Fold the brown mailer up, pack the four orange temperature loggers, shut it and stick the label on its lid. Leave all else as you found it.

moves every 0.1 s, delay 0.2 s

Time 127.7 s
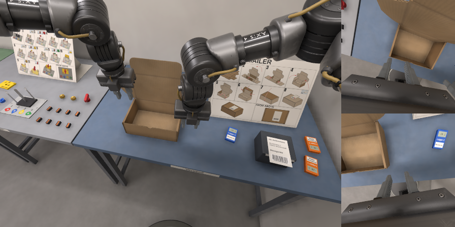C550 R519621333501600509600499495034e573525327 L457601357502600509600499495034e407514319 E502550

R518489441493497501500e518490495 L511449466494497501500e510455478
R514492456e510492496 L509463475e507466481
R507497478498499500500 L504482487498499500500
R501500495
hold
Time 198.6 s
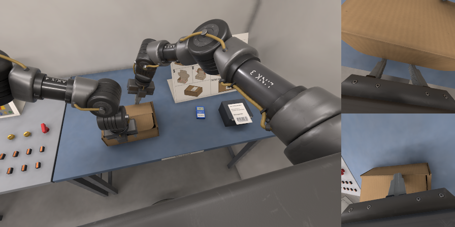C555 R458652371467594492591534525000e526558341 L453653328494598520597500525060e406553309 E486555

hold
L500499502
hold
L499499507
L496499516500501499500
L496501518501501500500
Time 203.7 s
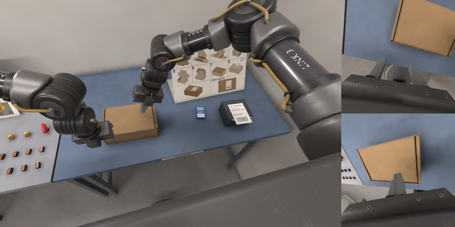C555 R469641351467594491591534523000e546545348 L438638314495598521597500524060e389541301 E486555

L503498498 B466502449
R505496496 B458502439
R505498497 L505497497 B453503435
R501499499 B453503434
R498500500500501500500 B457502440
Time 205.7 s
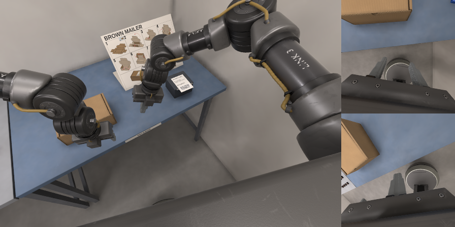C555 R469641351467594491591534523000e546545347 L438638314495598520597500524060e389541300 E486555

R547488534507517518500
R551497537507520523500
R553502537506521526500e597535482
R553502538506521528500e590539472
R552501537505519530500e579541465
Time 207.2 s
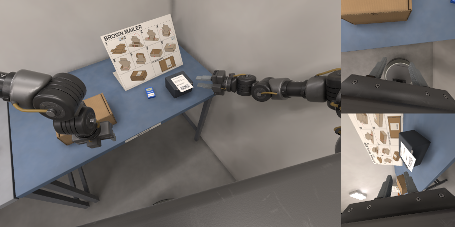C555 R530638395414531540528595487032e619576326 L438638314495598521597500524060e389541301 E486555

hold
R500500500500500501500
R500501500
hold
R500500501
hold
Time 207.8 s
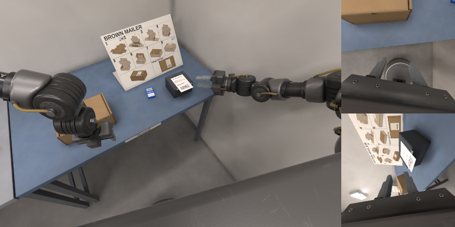C555 R530639395414531540528595487032e618577326 L438638314495598521597500524060e389541301 E486555

hold
hold
R498515499500499499500
R494530499500498499500
R489537502500498500500
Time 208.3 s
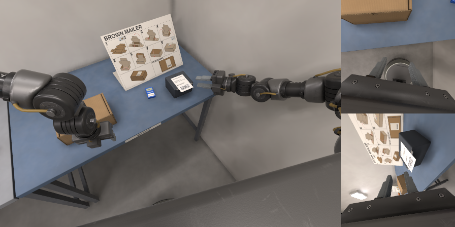C555 R530639396414530540528595487032e618577326 L438638314495598521597500524060e389541301 E486555

R484534506
R479526509
R477516511500500500495
R478509510
R482506508
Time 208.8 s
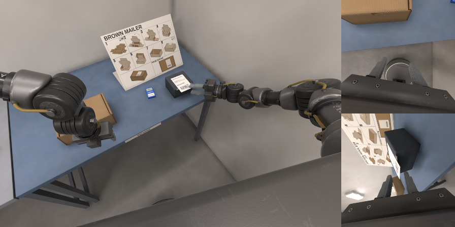C555 R522655398412531538528595488032e604590329 L438638314495598520597500524060e389541300 E486555

R490504505500501499495
R497502502500501500495
R500500500500500500495
R500499499500500500495
R500499500500500500495
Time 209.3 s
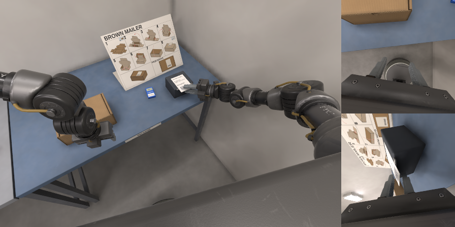C555 R517657401413531538528595487020e599593330 L438638314495598521597500524060e389541301 E486555

R500500500500500500495
R500500500500500500495
R500500499500500500497
R500500500500500500497
hold
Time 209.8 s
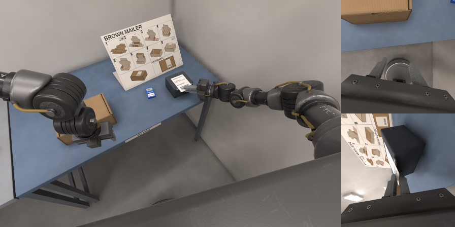C555 R517657401413531538528595488008e599592330 L438638314495598520597500524060e389541301 E486555

R500502500500500499500
R500501500500500499497
R500495499
R500489499
R500476499e514475506
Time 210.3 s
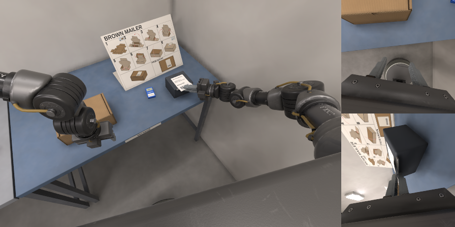C555 R517655401412529538527596488004e600592330 L438638314495598521597500524060e389541301 E486555

R500462499
R501451499
R500450499
R500467500
R500487500
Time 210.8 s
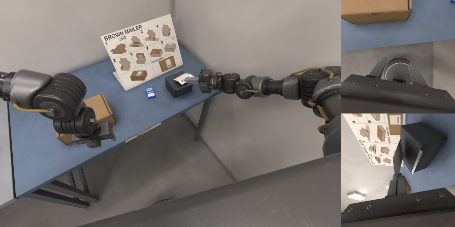C555 R517639401413531538528595488000e607581332 L438638314495598521597500524060e389541301 E486555

hold
hold
hold
R474499490 L487496516499503500460
R449499480e481504510 L474494532497507501460
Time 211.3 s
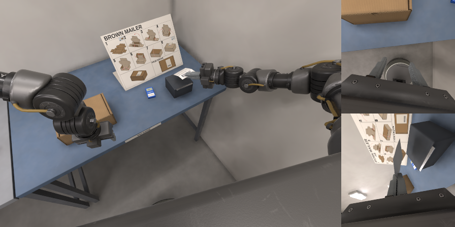C555 R517633401413531538528595488000e610575332 L438638314495598520597500524060e389541300 E486555

R433499473e472508513 L464496543495512501460
R434499474501500501500e470508512 L462501545494515501463
R435500474 L463503546494517501500
R438500475500499501500 L466503545494518501500
R438498474500499501500 L466503545493518501500
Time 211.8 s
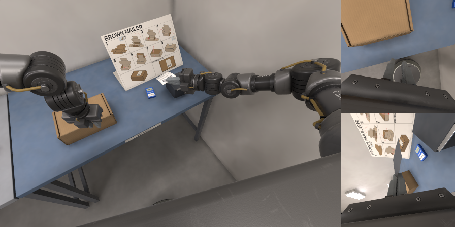C555 R492633390413530538528595488000e601578336 L424637332497599514600502507020e381539295 E486555

R438499474 L464504545493517501500
R436499474501500501500e453513506 L463504545494517500500e527502518
R436499475501499501500e450511505 L464504545495516499500
R442499476e453511502 L467503543497511500500
R447499478500500501500e456510499 L470503540499506500500
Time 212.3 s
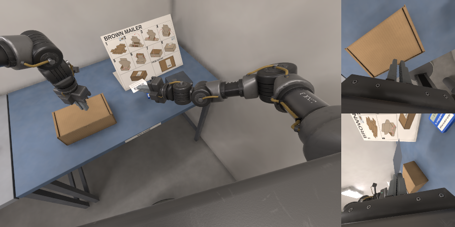C555 R456633375412528537526596490000e574586340 L403639356500600501597500474008e391541302 E486555

R448498478500500501500 L478501530
R443499476500500501500 L489500516
R438499474501499501500
R436499473e441508486
R437502474e440506481 L499500499500500501500
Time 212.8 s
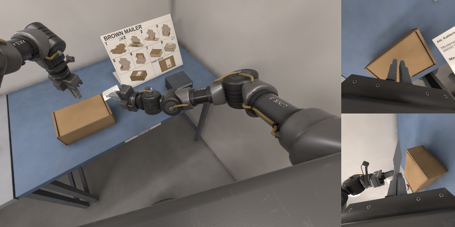C555 R430632364411527537525596490000e554590338 L394640368501600500595499469008e404549308 E486555

R440506475e439507476
R455517481
R478531490
R497537497
R504532497
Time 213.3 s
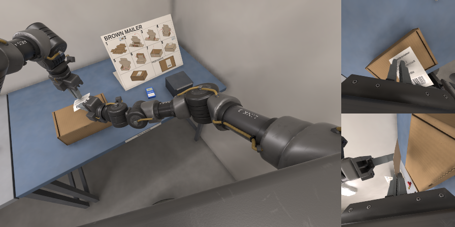C555 R403637352411526536524597491000e526595328 L394640368500600500595500469008e405549309 E486555

R504520497
R502509498
hold
hold
hold
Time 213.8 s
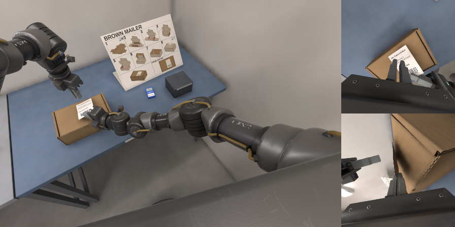C555 R403648351411526536524597491000e522602320 L394640368500600500595500469008e405549309 E486555

R501500500
hold
L501500500
hold
hold
R501500500
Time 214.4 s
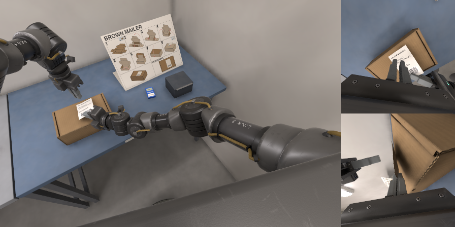C555 R403648351411526536525596491000e522602320 L394640368500600500595500469008e405549309 E486555

hold
hold
L500516501
L500532501
L500535500
R500500500500500501514 L500525501
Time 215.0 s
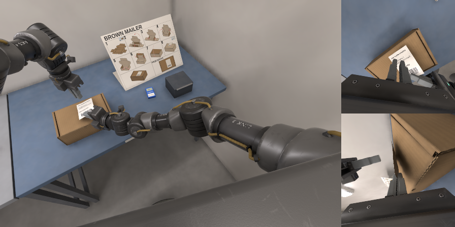C555 R404648351411526536525597491000e522602320 L394642369500600500595500469008e406551309 E486555

L500516500
R500499499500500500500 L501510499
L500504500
R502499499
R511497495 L500502500
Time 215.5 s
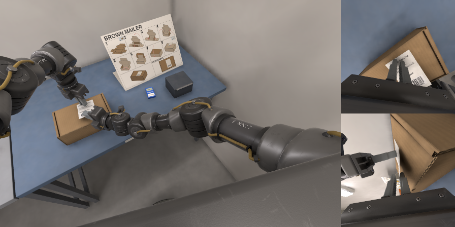C555 R403648351410526536524597491015e522602320 L394654368500600500595500469008e410562309 E486555

R521494491500500500516 L500501500
R529492489e533498518
R531490488500500500522e534496517 Le502504500
R529484488e533494516
R525477489e530490516 L500500500
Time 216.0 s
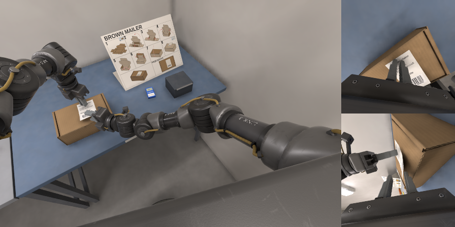C555 R411646348411526537524597491031e531602325 L394654369500600500595500469008e410562310 E486555

R520466491e525485517 L500496500
R515461494e520481517 L500490498500500500522
R508472497e511486511 L506486489
R502488498 L512487478e458475487
L516495473e458485485
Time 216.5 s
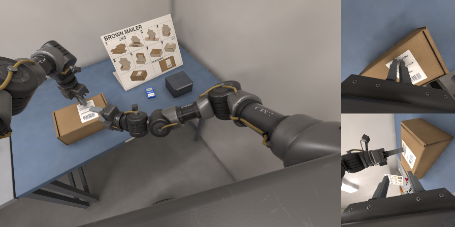C555 R423631342411526537524597490050e546595334 L394652368499600500595500469013e406558308 E486555

L515505474
L511514483
R501501501 L505515492
L502510498
L500505500
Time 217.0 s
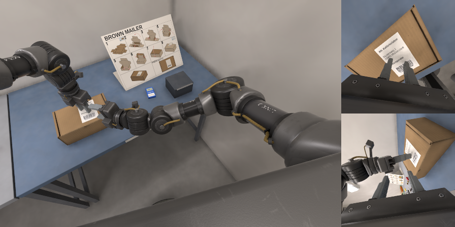C555 R424630342411526536524597491050e546595335 L401653357499600500595501469030e394556303 E486555

L500502500
L500501500
L500497500
L500490500
L500476500
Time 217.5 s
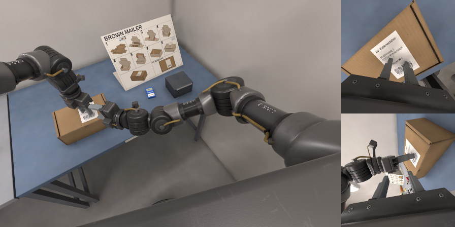C555 R424630342411526536524597491050e546595335 L401655357500600500595501469030e393556303 E486555

L500462499
L500451499
L501450499e494462496
L500466500e496475497
L500487500e499491499
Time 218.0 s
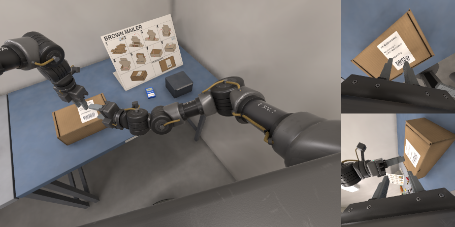C555 R424630342411526536524597491050e546595335 L401638357500600501595500469030e390543301 E486555

Le502499501
hold
hold
hold
hold
